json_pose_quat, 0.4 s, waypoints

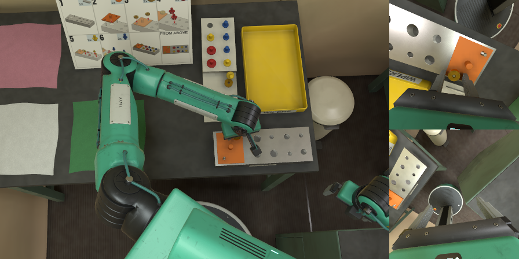R 398 -215 1094, 0 0 -100, 0 -100 0, 110. L 438 145 924, 0 1 -100, -75 66 1, 42. Base. Camera 88 72 2221, 21 15 -97, 57 -82 0
{"right": {"position": [0.398, -0.215, 1.094], "rotation": [0.000, -1.000, 0.000, 0.001], "gripper": 0.110}, "left": {"position": [0.438, 0.145, 0.924], "rotation": [0.002, -0.409, 0.912, 0.007], "gripper": 0.042}, "base": [0.000, 0.000, 0.000]}

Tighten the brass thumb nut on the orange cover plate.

{"right": {"rotation": [0.000, -1.000, 0.000, 0.000]}, "left": {"rotation": [-0.003, -0.784, 0.620, 0.007]}, "base": [0.000, -0.001, 0.000]}
